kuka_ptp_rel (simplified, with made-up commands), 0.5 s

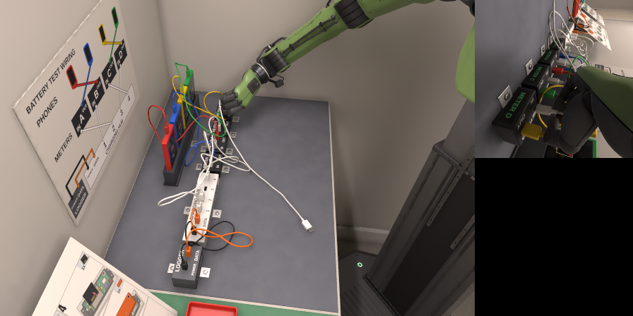R joints -28 51 48 48 -21, 291 -607 63, 69 -51 -52, 60 80 1, 6, tips 17 32 106, 18 62 108, 6 44 74, -10 40 68. Torso joints 867. Base. Camera 704 236 824, -33 -60 -73, -87 49 0

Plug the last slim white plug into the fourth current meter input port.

PTP_REL {A1 -0.41, A2 0.32, A3 0.77, A4 -0.13, A5 0.10}
